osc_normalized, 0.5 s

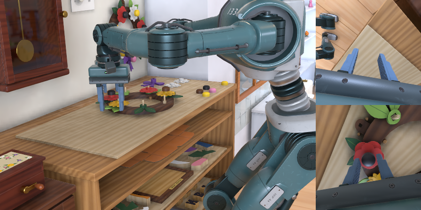R 574 -301 77, 0 0 -100, -94 -33 1, 37. L 477 181 145, 0 0 -100, 100 2 0, 46. Base. Camera 235 1350 492, 9 -96 -28, -100 -8 -4

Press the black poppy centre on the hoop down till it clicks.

[-0.001, 0.006, 0.060, 0.000, 0.000, 0.000, 0.33, 0.000, 0.000, 0.000, 0.000, 0.000, 0.000, 0.17, 0.000, 0.000, 0.000]
